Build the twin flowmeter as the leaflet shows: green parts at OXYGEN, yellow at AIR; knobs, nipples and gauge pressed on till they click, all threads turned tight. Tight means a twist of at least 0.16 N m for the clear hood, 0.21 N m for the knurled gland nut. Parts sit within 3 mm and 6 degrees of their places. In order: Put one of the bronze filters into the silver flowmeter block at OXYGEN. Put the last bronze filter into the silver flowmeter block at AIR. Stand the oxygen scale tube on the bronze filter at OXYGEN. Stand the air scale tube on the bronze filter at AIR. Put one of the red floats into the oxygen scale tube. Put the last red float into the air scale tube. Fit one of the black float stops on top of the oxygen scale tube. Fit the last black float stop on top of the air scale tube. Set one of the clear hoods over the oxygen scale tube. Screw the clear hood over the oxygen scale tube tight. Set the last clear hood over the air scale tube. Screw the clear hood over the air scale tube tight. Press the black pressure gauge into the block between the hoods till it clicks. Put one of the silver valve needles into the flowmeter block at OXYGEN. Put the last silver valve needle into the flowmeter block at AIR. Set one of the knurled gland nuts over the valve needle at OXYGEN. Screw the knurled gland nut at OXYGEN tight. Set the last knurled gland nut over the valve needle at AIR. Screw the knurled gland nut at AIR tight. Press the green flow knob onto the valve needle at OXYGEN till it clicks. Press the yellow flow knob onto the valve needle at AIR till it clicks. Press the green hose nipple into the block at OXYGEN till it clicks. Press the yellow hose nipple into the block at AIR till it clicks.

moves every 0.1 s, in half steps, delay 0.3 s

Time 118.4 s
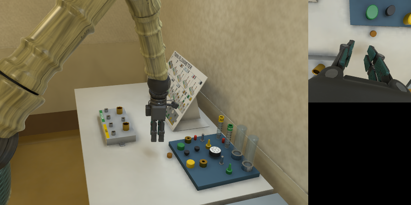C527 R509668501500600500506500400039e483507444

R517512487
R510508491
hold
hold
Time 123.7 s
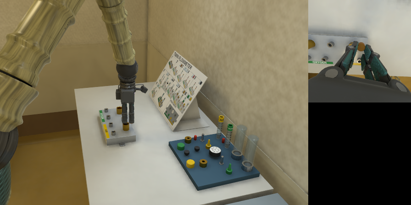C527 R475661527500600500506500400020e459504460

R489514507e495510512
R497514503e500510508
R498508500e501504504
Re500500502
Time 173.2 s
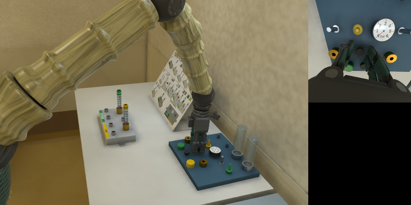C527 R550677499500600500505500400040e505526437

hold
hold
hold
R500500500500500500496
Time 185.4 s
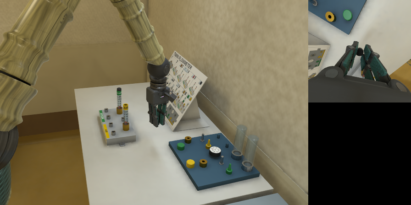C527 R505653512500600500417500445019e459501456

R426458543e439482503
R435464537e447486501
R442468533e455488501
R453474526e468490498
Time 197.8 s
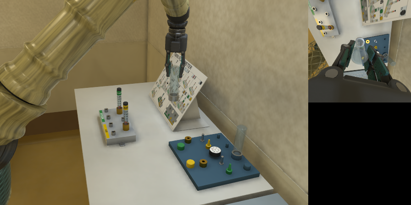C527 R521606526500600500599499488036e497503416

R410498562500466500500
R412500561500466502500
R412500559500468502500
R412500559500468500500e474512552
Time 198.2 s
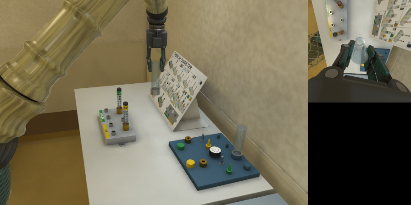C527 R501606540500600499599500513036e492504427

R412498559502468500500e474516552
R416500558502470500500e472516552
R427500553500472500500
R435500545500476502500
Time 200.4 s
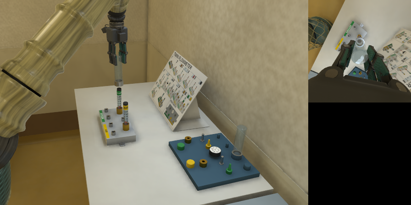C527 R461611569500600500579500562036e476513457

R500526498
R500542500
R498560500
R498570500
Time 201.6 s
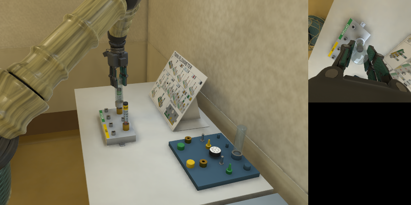C527 R461639569500600500579500562036e479524464

hold
R500500500
hold
hold
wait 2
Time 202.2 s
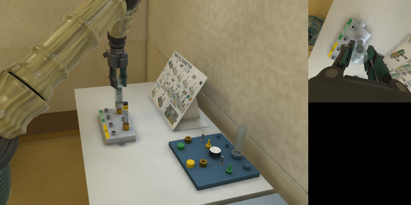C527 R461639569500600500579500562036e479525464

R500506500
R500514500
R500516500
R500512500
R500506500
hold
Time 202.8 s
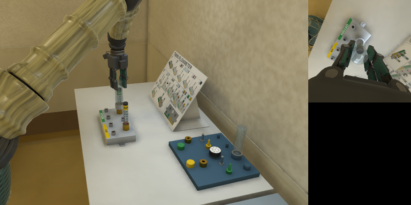C527 R461642569500600500579500562036e479525465

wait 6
R500506498
R500514498
R500520500
R500520500
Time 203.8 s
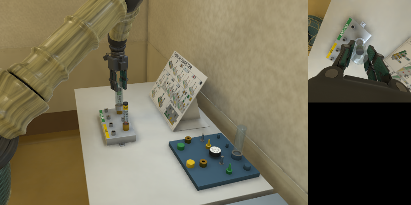C527 R461643569500600500579500562036e479526466

R500516500
R500510500500508500500
R500504500500546500500e483490504
R500504498500586500500
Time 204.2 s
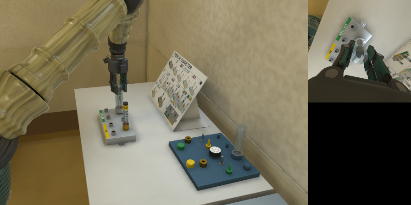C527 R461647569500600500579500562036e479528467

R500504498500604500500
R500504498500610498500e440468517
R500504498500610498500
R500504498500610498500
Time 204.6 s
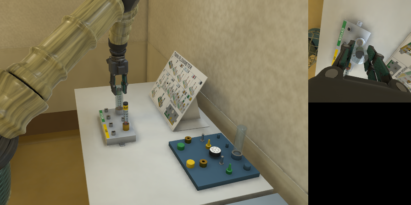C527 R461648569499600500595501532036e475526468

R500504498498610499500
R500506498498608499500
R501506498498608499500e429486520
R501506498498610499500
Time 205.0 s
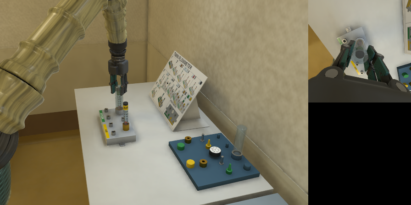C527 R461648569499600501588501452036e462519471

R501506498498610499500
R501506498498608499500e425496521
R501506498497602497500e450500515
R501506498497596497500e475502508
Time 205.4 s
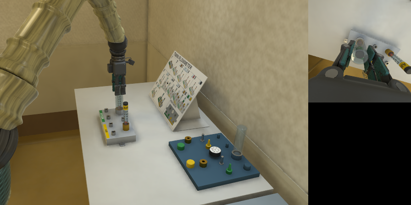C527 R461647569499600501525501403036e448515475

R501506496498592499500e489504505
R501506496498590499500e502504501
R501506496498580499500e502504501
R501506496498544500500
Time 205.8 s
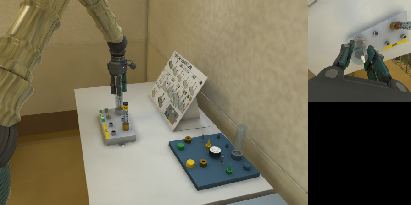C527 R461647569500600501450501413036e438514478

R501506496498514500500
hold
hold
R501506496498500500510
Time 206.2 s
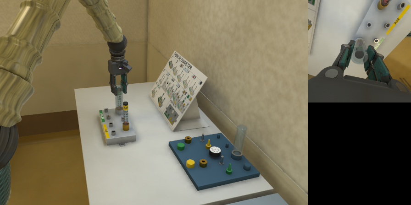C527 R461648569500600501413500450036e438514478

hold
hold
hold
R500498500500486500500
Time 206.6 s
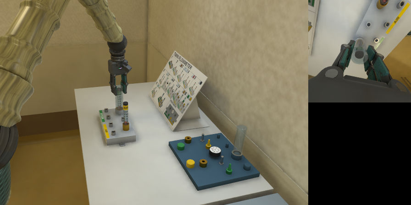C527 R461648569500600500413500452039e438514478

R500498500500444500500
R500498500500408500500
R500500500500394500500e570508482
R498500500500392500500
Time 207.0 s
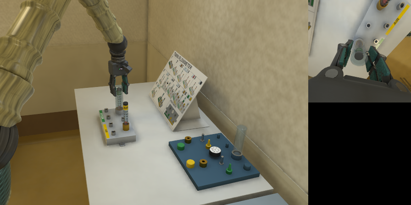C527 R461648568500600500415500448046e438515478

R498500500500394500500
R498498500500392500500e574520481
R498498500498392500500
R502500501499394502500
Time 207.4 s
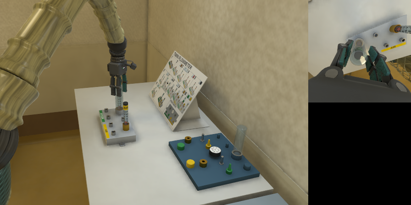C527 R461648568500600500474500404046e452516474

R500500500500394502500
R498498500500392500500e562532484
R498498499500392500500
R500500500500394500500
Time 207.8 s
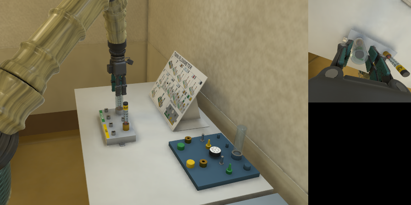C527 R461648568500600500553500415046e467521471

R500500502500392500500e552538487
R498500500500392500500
R500500500500392500500e547540488
R500500500500394500500
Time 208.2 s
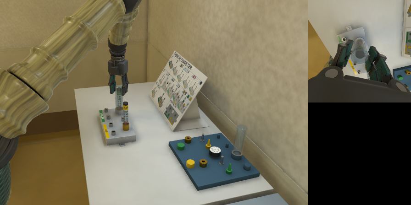C527 R461648568500600500598500480046e479528467

R500500500500394500500e537538491
R498498500500392500500
R498500500500392500500e531538492
R500498500500392500500
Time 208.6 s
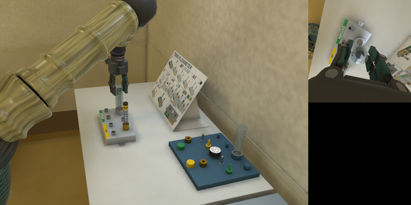C527 R461648568500600500581500558046e489537465

R500500498500392500500e528538495
R500498500500394500500
R500502500500394500500e520534497
R498500500500396498500e519532495
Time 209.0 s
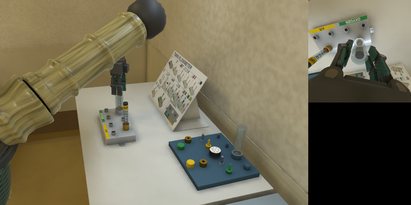C527 R461648568500600500512500599046e496545463

R498500500500398500500
R500498500500398500500e516528496
R500500500500398500500
R500500500500402500500e512522497
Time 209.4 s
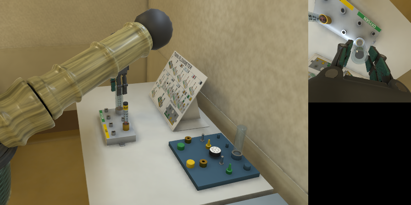C527 R461648568500600500437500577046e501552462

R500500500500436500500
hold
hold
R498498500500500500485
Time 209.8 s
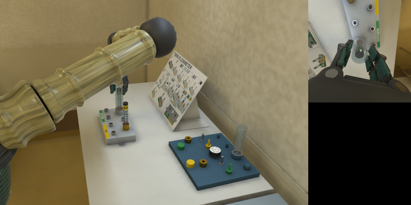C527 R461648568500600500401500512046e503557461

hold
R500500500
hold
R500500500500506500500
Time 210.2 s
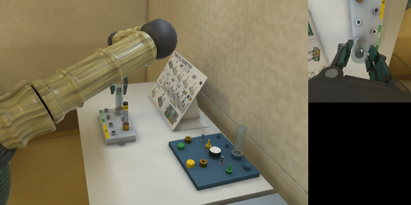C527 R461648568500600500400500501040e504558461

R500500500500540500494e498496500
R500500500500580500500
R500500500500598500500e486474503
R498500500500602500500e486476503
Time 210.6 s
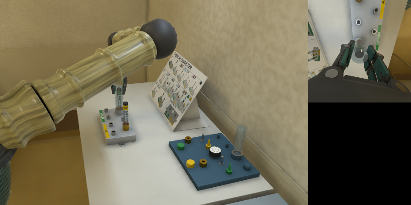C527 R461647568500600500400500503036e504558461

R498500500500602500500
R498502500500602500500e483472504
R498502500500604500500
R498502500500606500500e479468505
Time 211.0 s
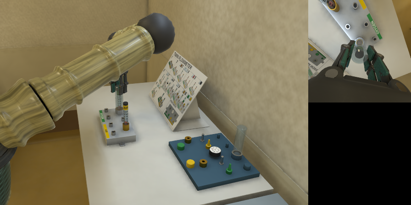C527 R461647568500600500424500566036e501553461

R498502500500606500500
R498502500500608500500e475468506
R498502500500608500500
R500502500500608500500e471466507
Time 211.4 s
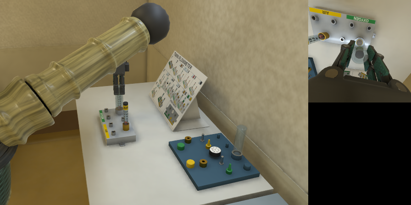C527 R461647568500600500494500600036e497547462

R498502500498608500500
R500502500498608500500
R498502500498608499500e459464510
R498502500498608499500
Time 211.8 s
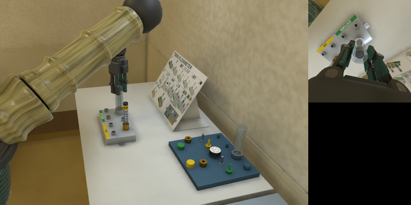C527 R461647568499600501569500573036e491539464

R500502500500606500500
R500502498500606500500e450464513
R500504500500608498500
R500504498500608498500e442468517
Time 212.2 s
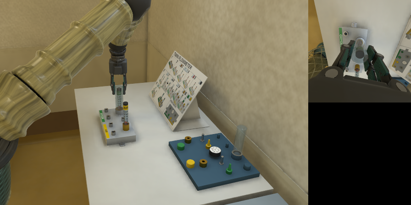C527 R461647569500600500600500499036e483531466

R500504498498608499500
R500504498498608499500
R500504498498608499500e431474519
R500504498498608499500
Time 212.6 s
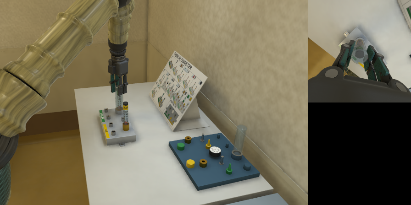C527 R461647569499600501567501426036e471523469

R501504498498608499500e429482520
R501504498498608499500
R501504498497608497500e425490521
R501504496497606497500
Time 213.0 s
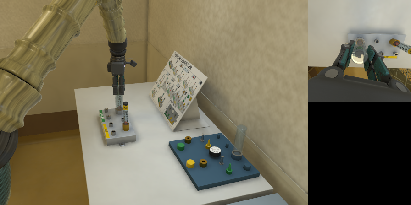C527 R461647569499600501491501400036e458517473

R501504496498578499500
R501504496498534499500
R501504496498508499500
hold
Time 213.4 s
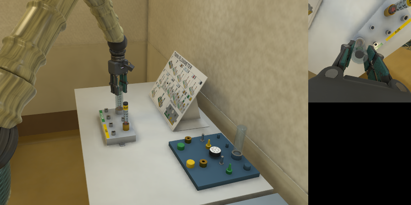C527 R461647569500600501421500438036e442514477

R501504496498498499510
hold
hold
hold
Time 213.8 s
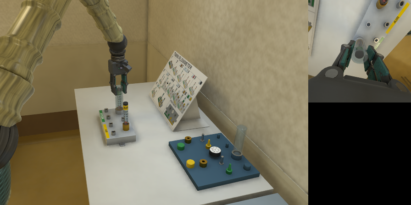C527 R461647569500600501412500452036e439514478

hold
R498500500500472500500
R498500500500428500500
R500500500500400502500e572508482
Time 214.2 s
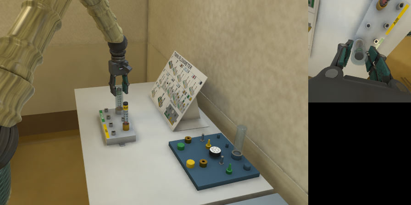C527 R461648568500600500413500451046e439514478

R502498500500392502500
R502500500500392500500e576516481
R499498502500392500500
R498500500500392500500
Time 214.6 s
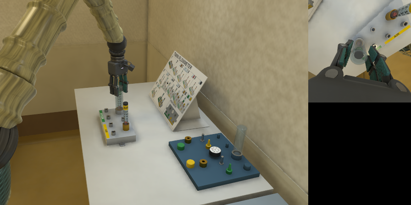C527 R461648568500600500443500418046e447515476

R498500500500394500500e566526483
R498500500498392500500
R500500500498392500500
R500500500500392500500e560534485
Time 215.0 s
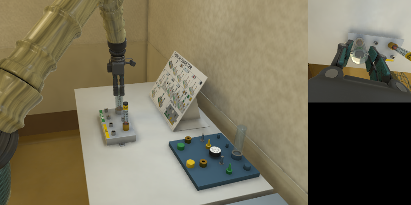C527 R461648569500600500522500403046e462519471

R500498500500392502500
R500500500500394502500
R500500500500394500500e548538488
R498500500500394500500
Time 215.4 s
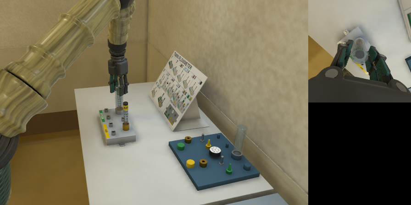C527 R461648569500600500587500450046e476526468

R498500500500392500500
R498500500500392500500e537540493
R500500500500392500500
R500500500500392500500e533538492
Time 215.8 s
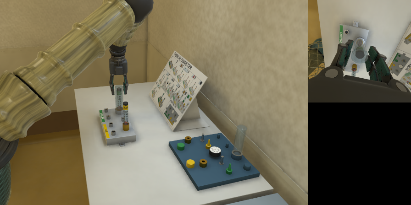C527 R461648568500600500596500529046e487534465

R500500500500394500500
R498500500500394500500e526536496
R500498502500392500500
R500502500500394500500e521534495
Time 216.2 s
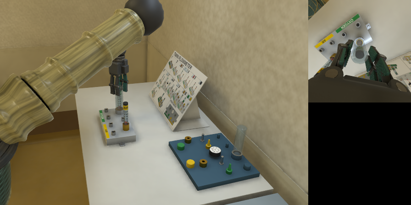C527 R461648568500600500543500590046e494542463

R498500500500396500500
R500500498500396500500e519532495
R500498500502398500500
R498502500500398500500e516530496
